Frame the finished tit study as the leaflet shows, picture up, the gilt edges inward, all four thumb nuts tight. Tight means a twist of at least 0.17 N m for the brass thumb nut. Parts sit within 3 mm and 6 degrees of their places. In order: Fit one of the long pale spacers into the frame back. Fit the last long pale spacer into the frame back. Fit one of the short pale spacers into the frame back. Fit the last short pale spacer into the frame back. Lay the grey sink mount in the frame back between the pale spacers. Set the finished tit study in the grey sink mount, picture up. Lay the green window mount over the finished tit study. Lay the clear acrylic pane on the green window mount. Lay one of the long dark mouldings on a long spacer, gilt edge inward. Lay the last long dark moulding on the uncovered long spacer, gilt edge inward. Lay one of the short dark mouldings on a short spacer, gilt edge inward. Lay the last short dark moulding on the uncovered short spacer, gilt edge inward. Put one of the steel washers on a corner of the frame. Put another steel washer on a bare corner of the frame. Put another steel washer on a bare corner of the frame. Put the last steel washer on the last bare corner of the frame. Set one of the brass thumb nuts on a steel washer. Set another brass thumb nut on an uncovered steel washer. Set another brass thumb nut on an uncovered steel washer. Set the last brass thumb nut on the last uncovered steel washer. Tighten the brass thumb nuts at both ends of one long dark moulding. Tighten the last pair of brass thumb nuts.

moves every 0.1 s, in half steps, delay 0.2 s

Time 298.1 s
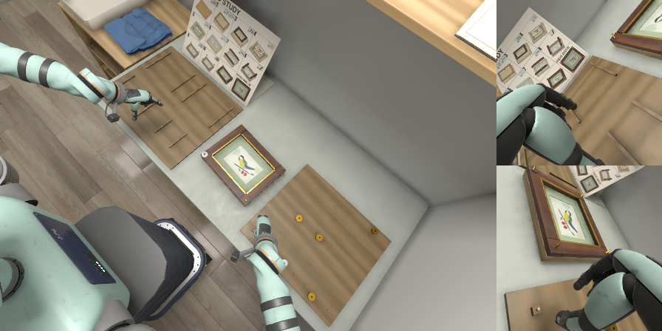C569 R529696262500600500520500598019t513517605i513562605m506536562e529626169 L429678361500600500420500439060t513510603i513411604m505464562e340609347

R506506492500502500500
hold
hold
hold
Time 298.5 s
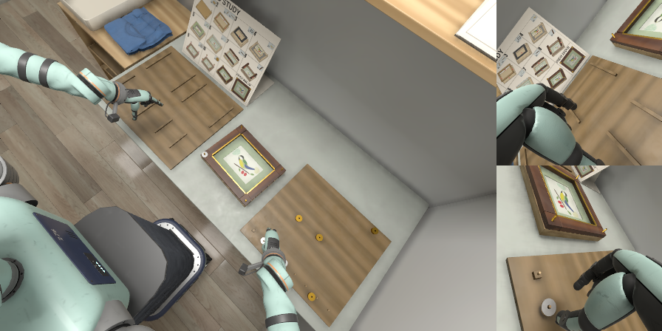C569 R533700257500600500523500597019t513517605i513562605m506536562e528626167 L429678361500600500420500439060t513510603i513411604m505464562e340609347

hold
hold
R497498501
hold
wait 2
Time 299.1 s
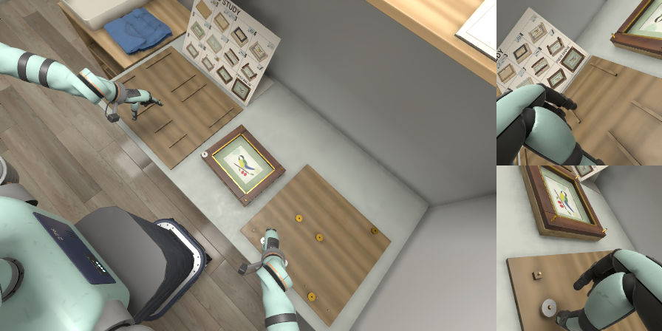C569 R533700257500600500523500597019t513517605i513562605m506536562e528626167 L429678361500600500420500439060t513510603i513411604m505464562e340609347

R498524499
R498550499
R498546499
R498532499
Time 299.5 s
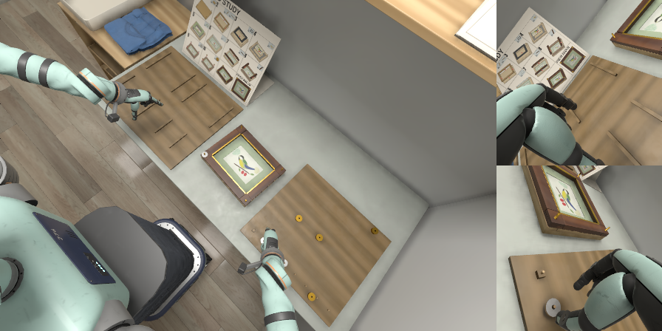C569 R532707257500600500523500597019t513517605i513562605m506536562e529630168 L429678361500600500420500439060t513510603i513411604m505464562e340609347

R498520499
R498516499t500503500i500498500
R498510499t500505500i500495500
hold
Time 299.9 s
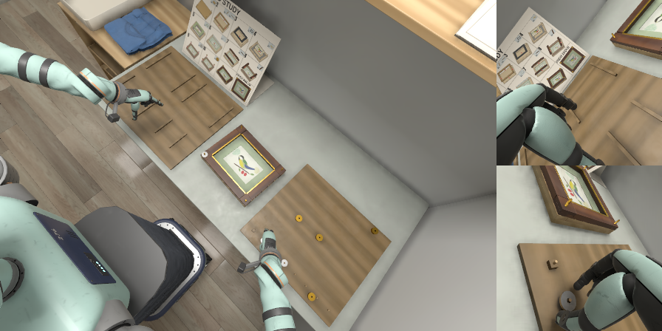C569 R532712257500600500523500597019t513518605i513561605m506536562e529635169 L429678361500600500420500439060t513510603i513411604m505464562e340609347

Rt500502500i500498500
Rt500504499i500496499
Rt500502500i500498500
Rt500503499i500497499
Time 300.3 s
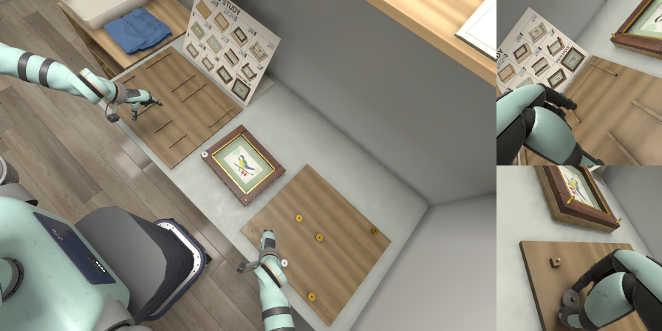C569 R532713257500600500523500597011t513523604i513556605m506536562e529635169 L429678361500600500420500439060t513510603i513411604m505464562e340609347

R498498499t501507498i501493498m500500498
Rt501512497i502488497m500500497
R498496499
R498484499m500500497
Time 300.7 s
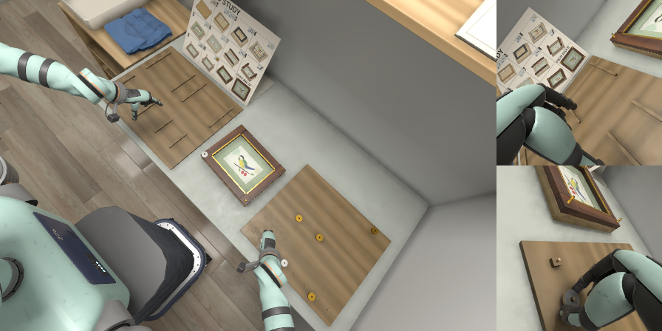C569 R532713257500600500523500597008t513524604i513554604m506537560e529635169 L429678361500600500420500439060t513510603i513411604m505464562e340609347

R498470499t501512497i501489497
R498448499t501510497i501490497m500500497
R496432502t500508498i500492498
R487434520t500505499i500494499m500500497
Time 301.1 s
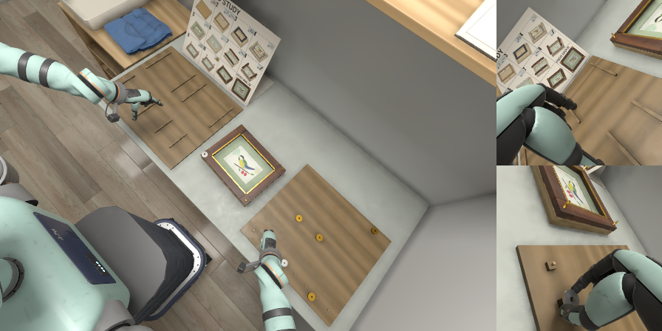C569 R532705257500600500523500597008t513525604i513554605m506537557e529631168 L429678361500600500420500439060t513510603i513411604m505464562e340609347

R477446542t500504499i500496499e513490530
R466468566499500502500t501502499i501497499m500501499
R457488582t501502500i501498499m500500501
R453496589t500501500i500499500m500500503
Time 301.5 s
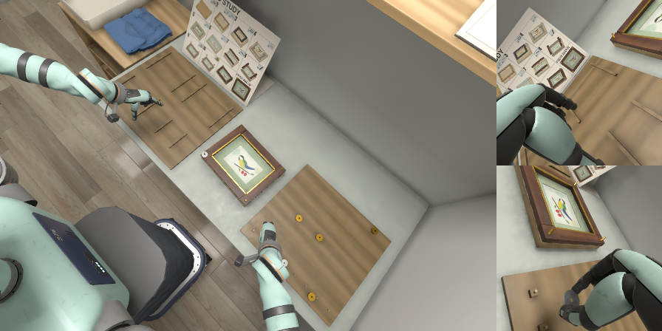C569 R527696268500600499523501597009t513524604i513555605m506537554e531629174 L429678361500600500420500439060t513510603i513411604m505464562e340609347

R450496589t500503500i500497500
R450496589t500506499i500494499m500500501
R451496588t501505499i501495499m500500499
R451496588
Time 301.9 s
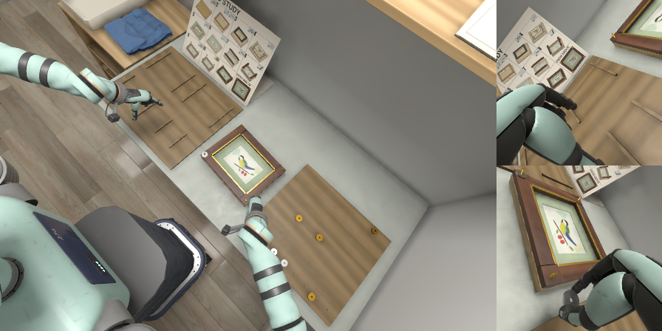C569 R516696288499600499523501597009t513524604i513555605m506537557e535640193 L429678361500600500420500439060t513510603i513411604m505464562e340609347

R450496589t500503499i500496499m499500500
R450496589i500497499m500500502
R453498589t500502500i500498500
R453496589m500500503
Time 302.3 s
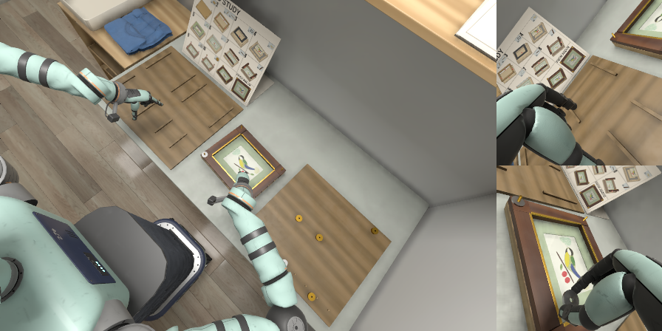C569 R506696308500600499523501597009t513524604i513555605m505537557e532647215 L429678361500600500420500439060t513510603i513411604m505464562e340609347

R454496587t500502500
R454498587i500498499
R453496589m500500502
R454496587
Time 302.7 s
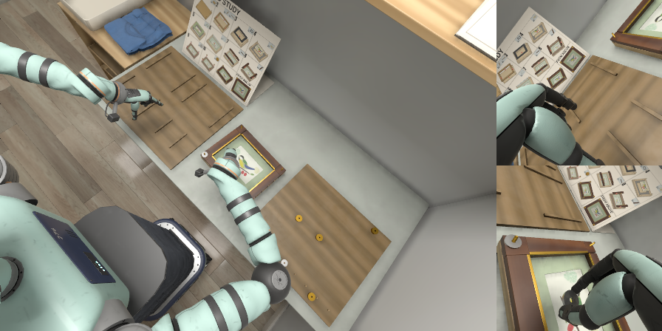C569 R497696326500600499523502597009t513524605i513555606m505536559e524649236 L429678361500600500420500439060t513510603i513411604m505464562e340609347

R457496579t500501500
R472496549
hold
Ri500499500
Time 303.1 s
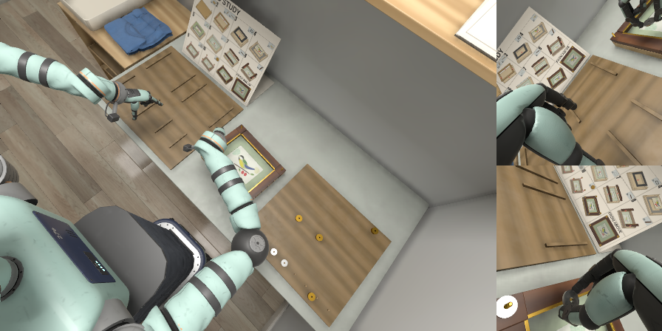C569 R488696343500600499523501597010t513523605i513555605m505536561e513649251 L429679361500600500420500439060t513510603i513411604m505464562e340609347

R503498495503500499500
hold
hold
Rm500500501
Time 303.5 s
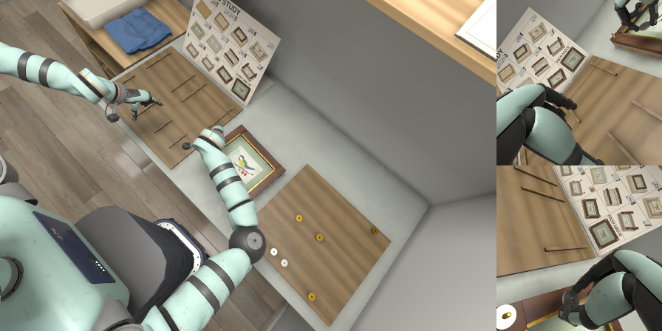C569 R488696342500600500523500597010t513523605i513555605m505536561e513649251 L429678361500600500420500439060t513510603i513411604m505464562e340609347

hold
R502496497
R503496495
hold
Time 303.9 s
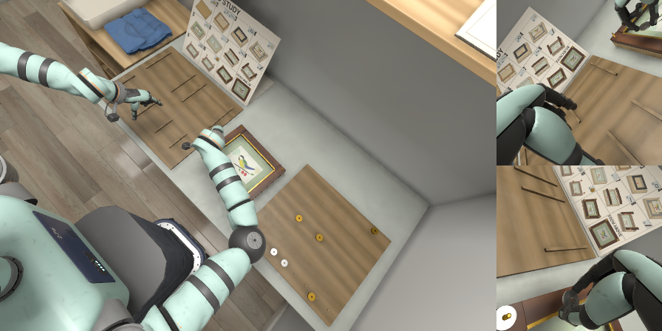C569 R488696343500600500523500597010t513523605i513555605m506536561e513649251 L429679361500600500420500439060t513510603i513411604m505464562e340609347

hold
hold
B504500500
B515500500
B529499500
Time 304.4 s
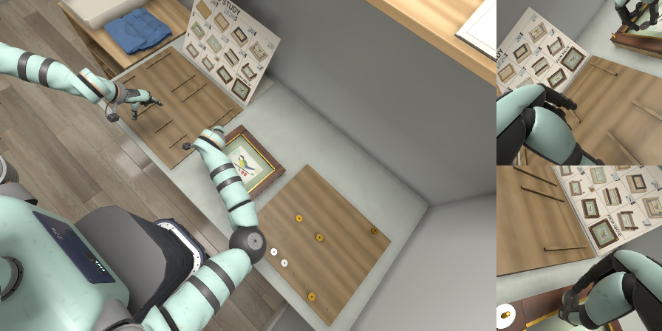C569 R489696342500600500523500597010t513523605i513555605m506536562e513649251 L429678361500600500420500439060t513510603i513411604m505464562e341609348

R508504506 B541499499
B548499499
B549499500
B543499500
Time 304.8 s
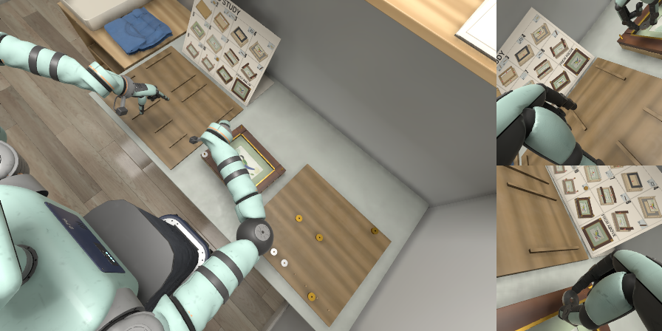C569 R498695352500600500524500597010t513523605i513555605m506536562e524649263 L439678371500600500420500440060t513510603i513411604m505464562e352609360

B532499500
B517499500
hold
hold
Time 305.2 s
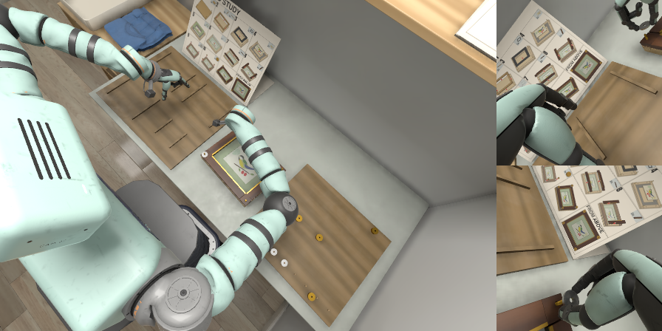C569 R511696365500600500524501597010t513523605i513555605m506536562e535649273 L451679384500600500420500440060t513510603i513411604m505464562e361608369

hold
hold
hold
hold
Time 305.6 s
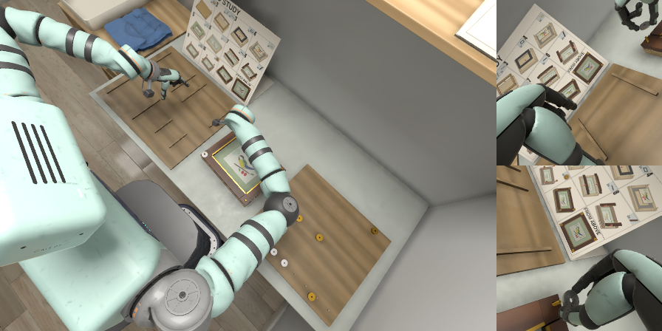C569 R510695364500600500523500597010t513523605i513555605m506536562e534649273 L450678383500600500420500439060t513510603i513411604m505464562e362609370

hold
hold
hold
R499498497
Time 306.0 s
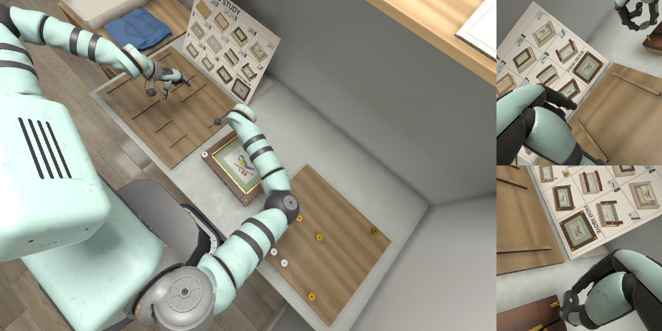C569 R510696365500600500524500597010t513523605i513555605m506536562e534649273 L451679383500600500420500440060t513510603i513411604m505464562e362609370

R502510501
R502522504
R501526506
R501522503
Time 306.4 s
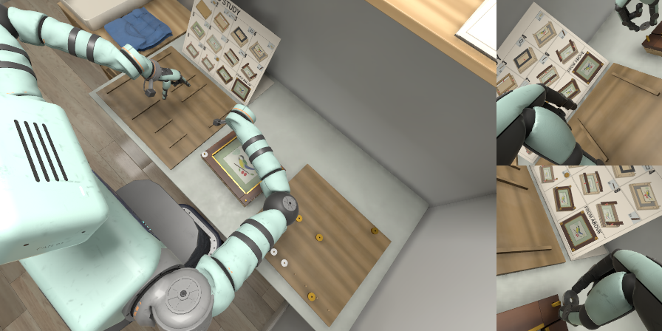C569 R511698365500600500524500597010t513523605i513555605m506536562e533650273 L451679383500600500420500439060t513510603i513411604m505464562e362609370

R500512500
hold
hold
hold
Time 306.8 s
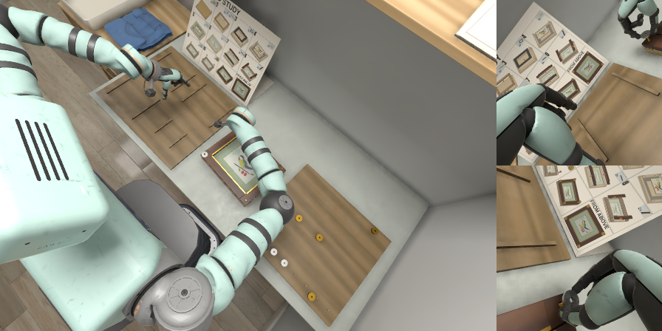C569 R511702366500600500524500597010t513523605i513555605m506536562e532652274 L451678383500600500420500440060t513510603i513411604m505464562e362609370

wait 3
R499498497
hold
R501500498
R499500497
R498498496
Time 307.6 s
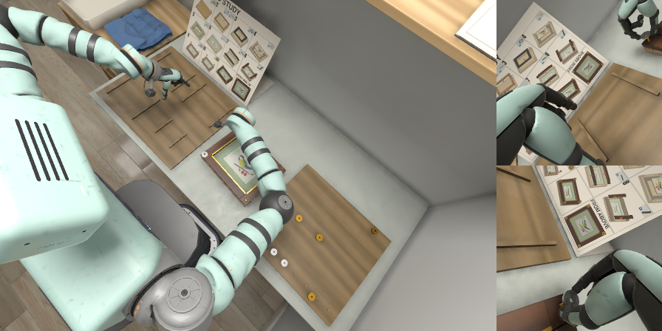C569 R511702366500600500524500597010t513523605i513555605m506536562e532652274 L451678383500600500420500440060t513510603i513411604m505464562e362609370

R498496496
R498498496
R501498496
hold
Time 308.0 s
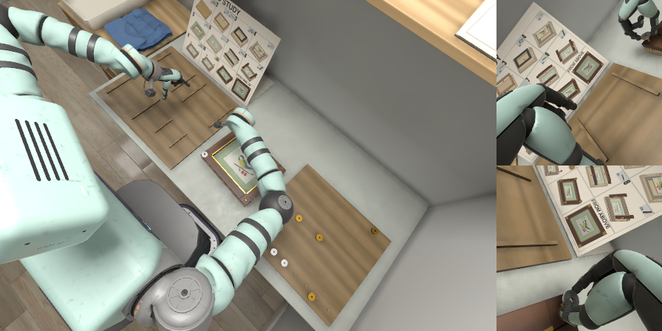C569 R510703366500600500524500597010t513523605i513555605m506536562e532652274 L451678383500600500420500440060t513510603i513411604m505464562e362609370

R501498498
hold
hold
hold
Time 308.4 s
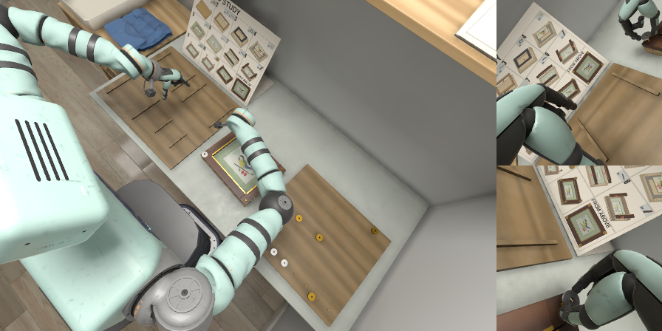C569 R511703366500600500524500597010t513523605i513555605m506536562e532653274 L451678383500600500420500440060t513510603i513411604m505464562e362609370

R499498497
hold
hold
hold
